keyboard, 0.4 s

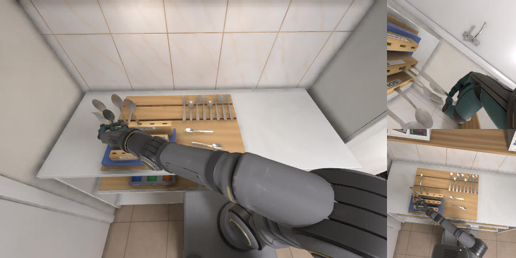R -248 363 296, -36 20 91, -93 -1 -36, 0, tips 15 31 90, 16 45 92, 6 37 55. Base. Head -2 53. Camera 595, 0 80 60, 100 0 0

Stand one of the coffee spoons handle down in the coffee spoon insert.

> a32 f35 s18 i8 q13 j5
